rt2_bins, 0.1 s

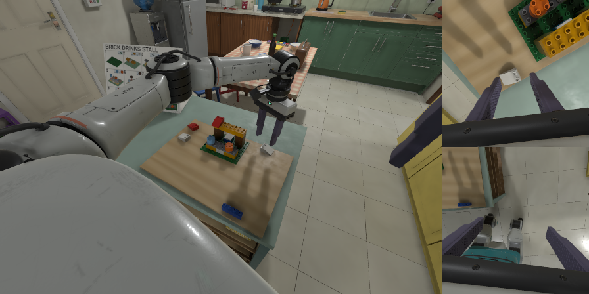R 363 -84 370, 0 0 -100, 0 -100 0, 128. L 602 243 80, 0 0 -100, 22 98 0, 59. Base. Head 41 45. Camera 131 53 512, 53 46 -71, 66 -75 0

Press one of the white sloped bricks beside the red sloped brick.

0 128 128 128 128 128 128 0 129 124 122 128 128 142 138 128 128 128 128 128
